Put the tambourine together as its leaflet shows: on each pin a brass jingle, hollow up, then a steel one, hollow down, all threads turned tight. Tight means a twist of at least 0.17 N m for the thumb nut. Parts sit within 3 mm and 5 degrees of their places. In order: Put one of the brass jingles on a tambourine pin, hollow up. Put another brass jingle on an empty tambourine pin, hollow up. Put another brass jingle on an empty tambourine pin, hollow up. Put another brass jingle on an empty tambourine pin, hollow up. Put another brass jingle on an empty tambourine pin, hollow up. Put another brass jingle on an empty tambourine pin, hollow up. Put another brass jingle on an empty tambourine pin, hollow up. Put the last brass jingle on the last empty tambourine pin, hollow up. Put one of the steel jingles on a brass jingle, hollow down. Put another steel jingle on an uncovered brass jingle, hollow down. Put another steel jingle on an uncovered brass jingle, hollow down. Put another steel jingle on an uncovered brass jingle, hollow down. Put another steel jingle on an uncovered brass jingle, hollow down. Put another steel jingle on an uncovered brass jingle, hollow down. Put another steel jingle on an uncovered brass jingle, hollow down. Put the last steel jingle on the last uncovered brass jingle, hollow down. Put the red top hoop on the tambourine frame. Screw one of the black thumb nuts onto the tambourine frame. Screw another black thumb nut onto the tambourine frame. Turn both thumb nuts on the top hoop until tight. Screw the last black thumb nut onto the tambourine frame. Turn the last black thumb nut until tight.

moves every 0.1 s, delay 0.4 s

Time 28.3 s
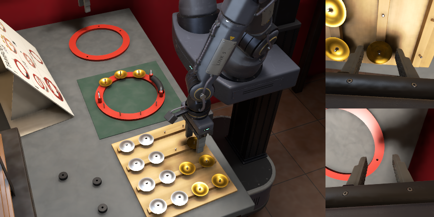C545 R421718607500600500444500583044e479606616 L521737451500600500458500591057e547605454

hold
hold
L501497500
L501487500
L499475502499499500500
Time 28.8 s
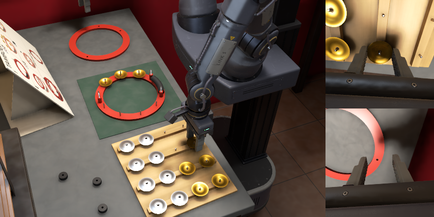C545 R421718607500600500444500583044e479606616 L521737451500600500458500591043e547605454

L489468509499495500500
L476469518500491500500
L463480525501489500500
L457493530501489500500
L453499533500489500500e464507500
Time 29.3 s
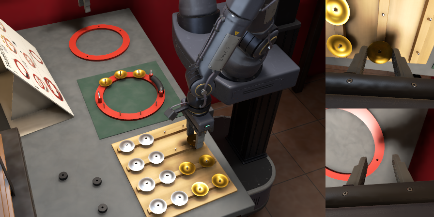C545 R421718607500600500444500583044e479606616 L521732451500600500457500590044e552602456

L452500534500488500500
L454500533500488500500
L454500533500489501500
L453500533500489501500
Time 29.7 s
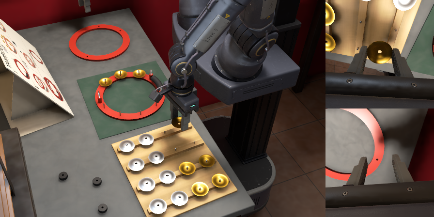C545 R421718607500600500444500583044e478606616 L510724459500600500447500585044e550599461

L454501532501488501500
L454501532501488501500
L453500533500489500500
L454500532500489500500
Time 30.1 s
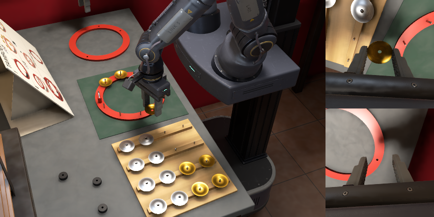C545 R421718607500600500444500583044e479606616 L490724472501600499433501574044e533603464

L454500532500489501500
L458500529500489501500
L463500526500488501500
L471500520500488501500e481515514
